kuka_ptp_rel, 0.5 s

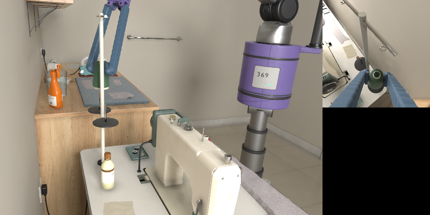R joints 44 49 82 35 35 -74, 798 -560 367, 45 2 -89, 4 -100 0, 52. Torso joints 384. Camera 1633 52 550, -88 -37 -31, -41 91 5

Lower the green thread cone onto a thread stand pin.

PTP_REL {A1 0.06, A2 3.66, A3 0.33, A4 4.00, A5 -3.31, A6 -4.83}
GRIP(42.7)
